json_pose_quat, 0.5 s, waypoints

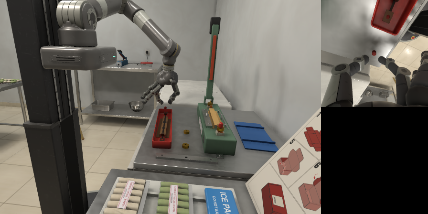R 392 265 52, -6 12 -99, -94 -34 1, 25, tips 0 -27 175, 30 123 158, 0 21 177, -30 123 158. Base. Camera 471 -794 366, -9 94 -32, 99 11 3
{"arm": {"position": [0.392, 0.265, 0.052], "rotation": [0.035, -0.817, 0.573, 0.059], "gripper": 0.025, "thumb": [0.000, -0.027, 0.175], "index": [0.030, 0.123, 0.158], "middle": [0.000, 0.021, 0.177], "ring": [-0.030, 0.123, 0.158]}, "base": [0.000, 0.000, 0.000]}

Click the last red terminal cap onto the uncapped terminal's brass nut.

{"arm": {"position": [0.392, 0.265, 0.034], "thumb": [0.000, -0.025, 0.176], "index": [0.030, 0.124, 0.157], "middle": [0.000, 0.024, 0.178], "ring": [-0.030, 0.124, 0.157]}, "base": [0.000, 0.000, 0.001]}
